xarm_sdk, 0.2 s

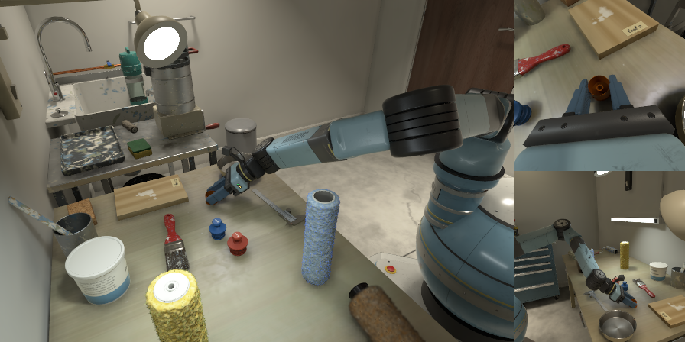R 906 286 23, 76 29 -58, 36 -93 0, 37. Camera 522 1000 605, 27 -81 -53, -95 -30 -2
arm.set_servo_cartesian([906.1, 285.9, 22.8, 179.7, -54.3, 21.3])
arm.set_gripper_position(331)

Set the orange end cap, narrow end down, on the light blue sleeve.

arm.set_servo_cartesian([905.8, 286.3, 23.4, 180.0, -53.1, 21.2])
arm.set_gripper_position(306)
